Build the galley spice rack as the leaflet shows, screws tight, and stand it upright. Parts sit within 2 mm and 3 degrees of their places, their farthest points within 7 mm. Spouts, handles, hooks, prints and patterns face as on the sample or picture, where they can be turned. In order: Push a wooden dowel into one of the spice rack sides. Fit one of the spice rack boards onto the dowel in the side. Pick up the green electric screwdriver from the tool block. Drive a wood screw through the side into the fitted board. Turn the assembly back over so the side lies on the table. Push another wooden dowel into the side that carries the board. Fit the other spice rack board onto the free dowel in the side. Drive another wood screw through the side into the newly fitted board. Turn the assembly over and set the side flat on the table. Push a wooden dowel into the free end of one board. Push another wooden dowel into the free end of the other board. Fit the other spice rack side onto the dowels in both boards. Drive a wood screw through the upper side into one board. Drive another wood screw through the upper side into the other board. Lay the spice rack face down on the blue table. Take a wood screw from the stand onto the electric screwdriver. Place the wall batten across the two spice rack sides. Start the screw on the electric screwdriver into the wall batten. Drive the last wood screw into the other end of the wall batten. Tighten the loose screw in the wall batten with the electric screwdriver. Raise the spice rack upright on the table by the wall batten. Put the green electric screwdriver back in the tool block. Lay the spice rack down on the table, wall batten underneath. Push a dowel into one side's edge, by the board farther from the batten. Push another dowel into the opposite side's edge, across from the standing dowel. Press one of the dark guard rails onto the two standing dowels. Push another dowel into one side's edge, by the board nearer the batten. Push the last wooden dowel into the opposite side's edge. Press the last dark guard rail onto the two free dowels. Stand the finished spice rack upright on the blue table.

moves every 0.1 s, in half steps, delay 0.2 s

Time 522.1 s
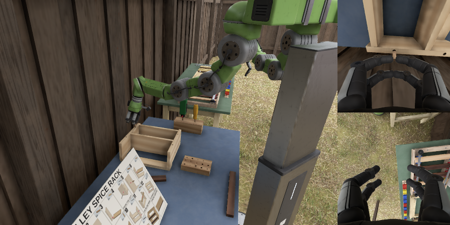C525 R636607656498600505406497534060t519462646i518538647m482538646r482462647e646570580 L453660552478598497480493402003t518510631i518492631m482494630r482506629e524586503

L500502496
L502504498
L502506498
L502506498
L500506496
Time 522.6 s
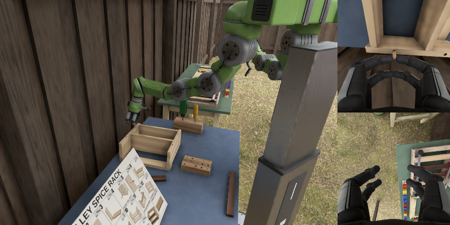C525 R636607656498600505406497534060t519462646i518538647m482538646r482462647e646570580 L453661552478598497480493402003t518510631i518492631m482494630r482506629e524586503

hold
L502502496
hold
hold
L502500496t500498499i500503498m500502499r500498499
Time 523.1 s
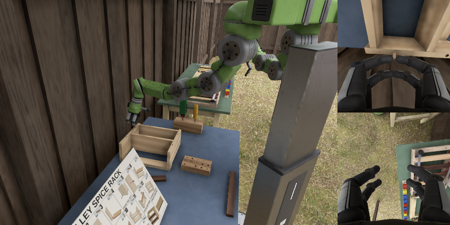C525 R636607656498600505406497534060t519462646i518538647m482538646r482462647e646570580 L452662552478598497480493402003t518510631i518491631m482494630r482506629e524586503

Lt500500501i500501500m500501500r500499500
Lt500501500i500499500m500499500r500501500
Lt500502500i500499500m500498500r500502500
L502498498t500503500i500498500m500497500r500503500
L502496498t500503500i500497500m500497500r500503500
L502488498t500504500i500494500m500493500r500506500
L504482498r500506500
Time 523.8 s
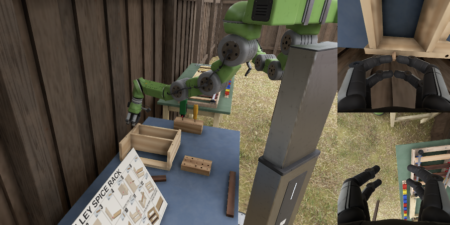C525 R636607656498600505406497534060t519462646i518538647m482538646r482462647e646570580 L453662551478598497480493402008t518513631i518489631m482492630r482509630e524587503

L504476498500502500500t500501500i500497500
L504478498r500503501
L502486498500502500500
hold
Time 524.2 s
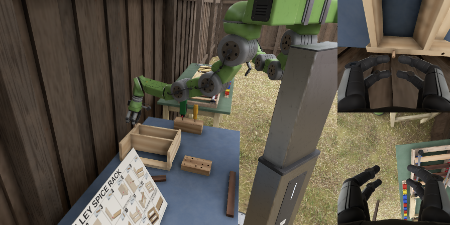C525 R636607656498600505406497534060t519462646i518538647m482538646r482462647e646570580 L453659551478598497480493402016t518516631i518484631m482486630r482514630e525587503

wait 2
Lm500499501
Lt500494500i500505500m500504501r500495500
L502496500502500502500
L502498500i500505500m500505500r500495500
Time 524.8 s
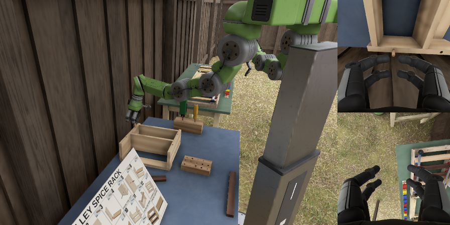C525 R636607656498600505406497534060t519462646i518538647m482538646r482462647e646570580 L453658551478598497479493403015t518515631i518484631m482485630r482515631e525587502

L502500498t500496500i500506500m500506500r500495500
L500504496t500497500i500505500m500506500r500495500
L500508496t500497500i500506500m500505500r500495500
L502516496i500502499m500502499r500498499
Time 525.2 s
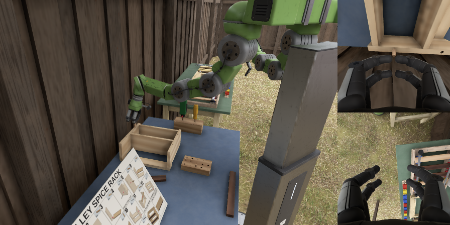C525 R636607656498600505406497534060t519462646i518538647m482538646r482462647e646570580 L453658552478597498479493403004t518509631i518490631m482490631r482510631e525587502

L502526496t500494496i500510494m500510494r500490494
L502532496t500486489i500521484m500522483r500479484
L502536496t500479482i500530472m500530471r500470472
L502538496t500479482i500531471m500531469r500469470
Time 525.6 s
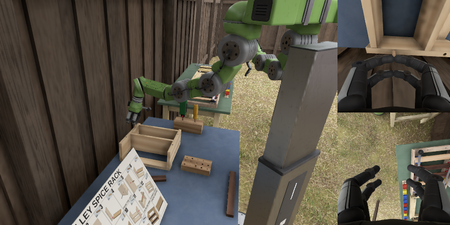C525 R636607656498600505406497534060t519462646i518538647m482538646r482462647e646570580 L453661551478597498479493403000t518507630i518494630m482494631r482506630e525587502

L502540494
L502540494t500480484i500531473m500531470
L502536494
L502540494
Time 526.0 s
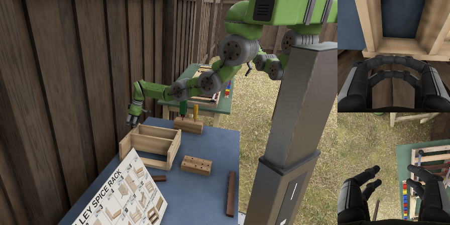C525 R637607656498600505406496534060t519462646i518538647m482538646r482462647e646569580 L453665551477597498479493403000t518505628i518495628m482495630r482505629e524587503

L502542494
Li500530475
Lt500479486
hold
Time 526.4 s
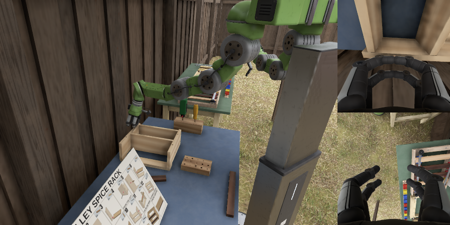C525 R637607655498600506406496534060t519462646i518538647m482538646r482462647e645569580 L453665551478597499479494403000t518506626i518495627m482495630r482505629e522586504

hold
L504502494t500482488i500527479m500528474r500472474
L506462496t500492496i500514492m500515488r500485488
L514432503500504504500t500507501i500495500m500495498r500504498
L531414512504510506500t500512503i500488502m500488501r500512501
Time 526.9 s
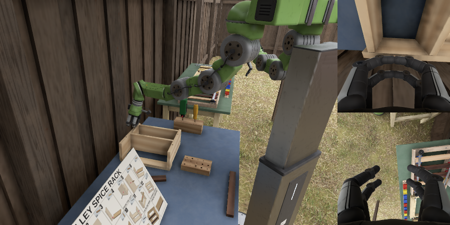C525 R637607655498600506406496534060t519462646i518538647m482538646r482462647e645570580 L453665551478598499479494403000t518505627i518495627m482495630r482505629e523587504

L557410514504514504500
L574404520504516504500t500506502
L580404528504516504500t500502500i500496501
L581408532504516504500
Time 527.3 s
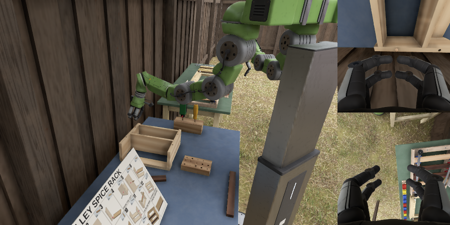C525 R635607656499600505406497534060t519462646i518538647m482538646r482462647e646570580 L456653553477597501474495403008t518513630i518490629m482489629r482511629e531589500

L579408532504516504500
L581408530504516502500
L582408528504516502500
L580410524504516504500
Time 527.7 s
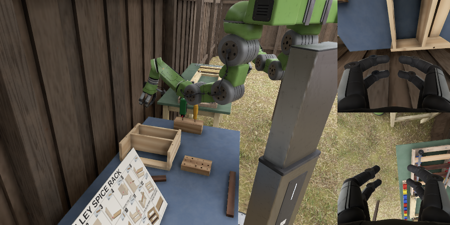C525 R636607656498600505406497534060t519462646i518538647m482538646r482462647e646569580 L475630560473596508462497408017t518517631i518484630m482484630r482517630e541589498

L574416520504516504500
L566426519504514502500
L556440518504510500500
L545450515504508500500
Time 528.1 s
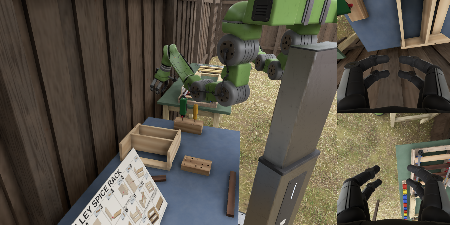C525 R636607656498600505406497534060t519462646i518538647m482538646r482462647e646569580 L491612566471595514452499412017t518517630i518483630m482484630r482517630e548585497

L533462510502508500500
L522472504
L512486501500502500500
hold
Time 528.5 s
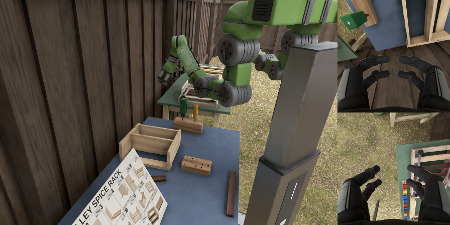C525 R636607656498600505406497534060t519462646i518538647m482538646r482462647e646569580 L501602569472594518447500415017t518517630i518483630m482484630r482517630e551580498

hold
hold
L500500496
hold
B494495505
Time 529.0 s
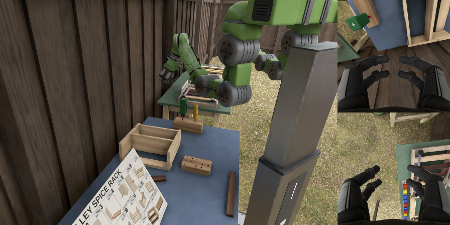C525 R636607656498600505406497534060t519462646i518538647m482538646r482462647e646570580 L503600570472594519445500416017t518517630i518483630m482484630r482517630e551579499

B483488513
B470479522
B460472528
B453467533
